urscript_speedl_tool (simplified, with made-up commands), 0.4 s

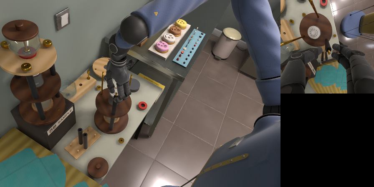R 28 740 580, 4 100 -4, 64 -6 -77, 29, tips 0 -26 177, 15 25 178, -15 25 178. Camera 1816, 14 77 62, 98 -18 0

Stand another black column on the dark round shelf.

speedl(in_tool([-0.006, 0.012, -0.175, 0.00, 0.02, -0.12]), a=5)
rq_move(206)
set_thumb([0.000, 0.000, 0.000])
set_index([0.000, 0.000, 0.000])
set_middle([0.000, 0.000, 0.000])
